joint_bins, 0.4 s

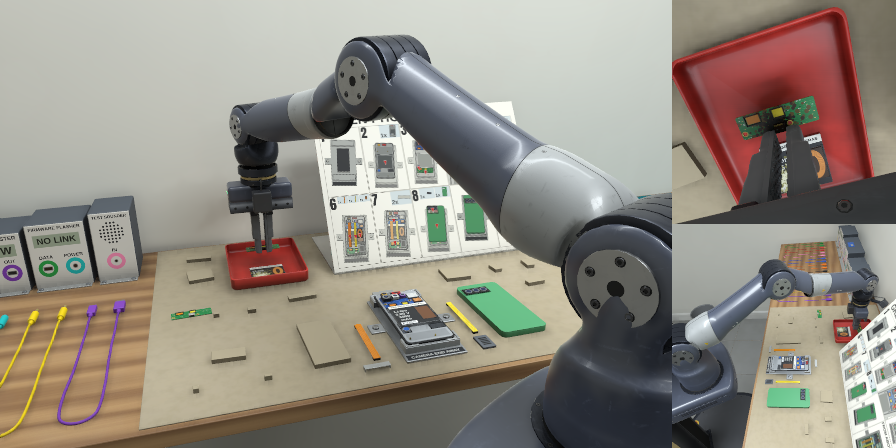R joints 4 72 29 0 79 24, 721 -43 44, 0 0 -100, -47 -88 0, 8. Torso joints 469. Base. Camera -87 488 427, 71 -62 -34, -67 -74 -3

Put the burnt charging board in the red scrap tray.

128 133 128 128 123 128 12 128 128 128 128
